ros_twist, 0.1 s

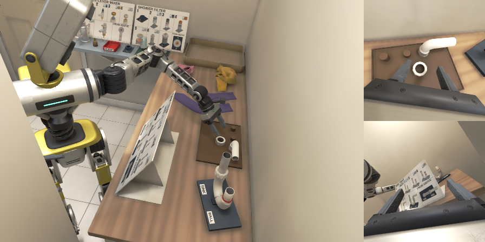R 215 -59 136, 46 85 26, 85 -34 -41, 110. L 251 665 93, 61 31 -73, 46 -89 0, 65. Base. Camera 878 -15 923, -61 43 -67, 50 86 10

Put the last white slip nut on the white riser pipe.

right_twist: {linear: {x: 0.000, y: 0.000, z: 0.000}, angular: {x: 0.00, y: 0.00, z: 0.00}}
right_gripper: {position: 0.110}
left_twist: {linear: {x: -0.018, y: 0.006, z: -0.030}, angular: {x: 0.01, y: -0.01, z: 0.09}}
left_gripper: {position: 0.065}
cmd_vel: {linear: {x: 0.000, y: 0.000}, angular: {z: 0.00}}
